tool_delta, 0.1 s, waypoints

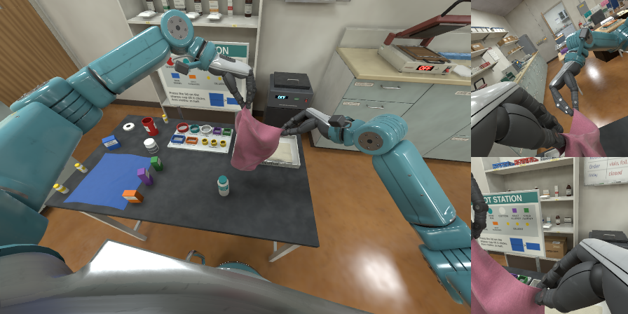R 157 332 372, -71 68 17, 14 -9 99, 0, tips 16 41 125, 21 52 126, 4 49 125. L 28 255 401, 29 94 -15, -96 28 -10, 0, tips 16 -41 126, 22 -53 126, 4 -50 126. Base. Camera 609, 0 78 63, 100 0 0

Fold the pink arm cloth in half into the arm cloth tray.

R508498493497492500500t500512496i499491497m500497499 L500509505501500485500t500483494i498513495m501505497 B500500500
